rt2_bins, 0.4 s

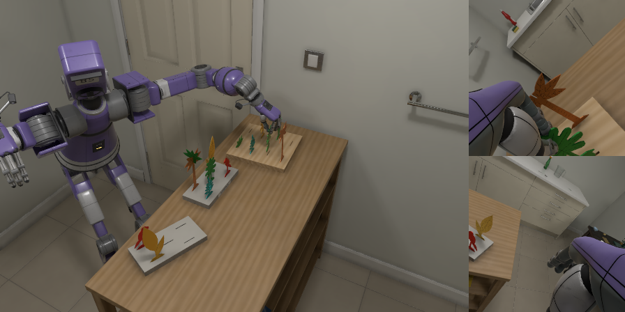R 377 -327 357, 0 0 -100, 100 0 0, 96, tips 15 -12 123, 21 106 124, 4 106 125, -13 107 122. L 464 584 147, -9 18 -98, -90 -44 0, 0, tips 15 -38 124, 21 -52 126, 4 -52 125, -13 -51 122. Base. Camera 1410 -376 1042, -62 50 -61, 63 78 0

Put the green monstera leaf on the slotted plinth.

0 128 128 128 128 128 128 0 128 128 128 128 128 128 128 128 128 128 128 128 132 114 129 128 128 124 254 128 128 128 128 128 128 128 128 128 128 128 128 128 128 128
